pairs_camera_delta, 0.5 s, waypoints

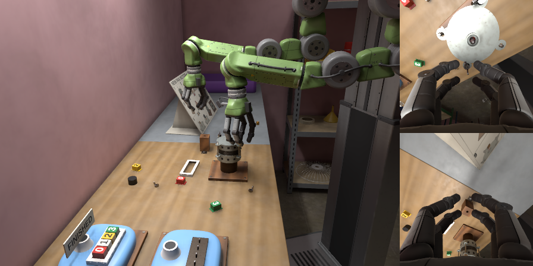R -19 -118 1339, 4 93 37, 92 -18 34, 20, tips 18 -18 146, 18 18 147, -18 18 146, -18 -18 146. L 140 23 1036, 11 95 30, 70 -29 65, 25, tips 18 21 147, 18 -21 147, -18 -20 147, -18 21 147. Base. Camera 563, -4 -93 -37

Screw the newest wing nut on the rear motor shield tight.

R: position x=+0 y=+0 z=+0 grip=+1 thumb thumb_x=+0 thumb_y=+0 thumb_z=+0 index index_x=+0 index_y=+0 index_z=+0 middle middle_x=+0 middle_y=+0 middle_z=+0 ring ring_x=+0 ring_y=+0 ring_z=+0 | L: position x=+0 y=-1 z=+6 rotation rx=-1.4 ry=-40.7 rz=-16.1 grip=-1 thumb thumb_x=+0 thumb_y=+0 thumb_z=-1 index index_x=+0 index_y=+0 index_z=+0 middle middle_x=+0 middle_y=+0 middle_z=+0 ring ring_x=+0 ring_y=-1 ring_z=+0 | base forward=+0 left=+0 turn_left=+0.0
